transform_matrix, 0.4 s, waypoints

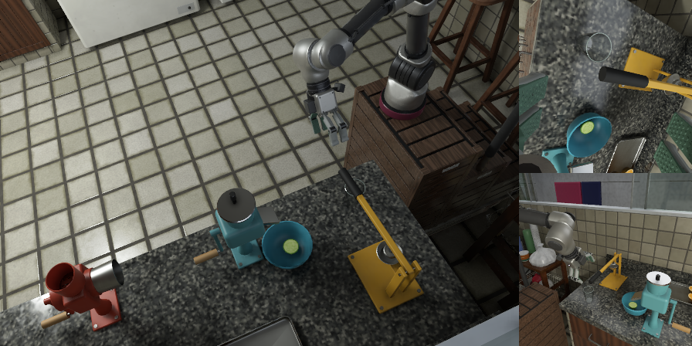R 737 163 295, -1 52 -85, 0 85 52, 112. Camera 1113 771 1220, -13 -53 -84, -92 38 -10
matrix: -1.000 -0.002 -0.008 0.737 -0.006 0.853 0.522 0.163 0.006 0.522 -0.853 0.295; gripper: 0.112

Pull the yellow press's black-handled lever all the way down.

matrix: -1.000 -0.002 -0.008 0.737 -0.006 0.853 0.522 0.164 0.006 0.522 -0.853 0.294
